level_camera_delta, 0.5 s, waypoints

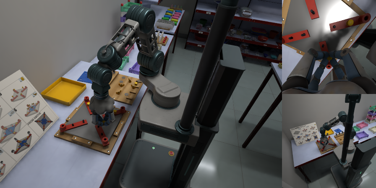R -119 665 589, 1 100 0, 86 0 -51, 11, tips 0 -13 156, 15 0 157, 0 17 157, -15 0 157. Base. Camera 754, 6 63 77, 100 -9 0

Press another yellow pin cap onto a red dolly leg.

R496520468499495500489t500518490i471502480m500468478r529502480 B500500500
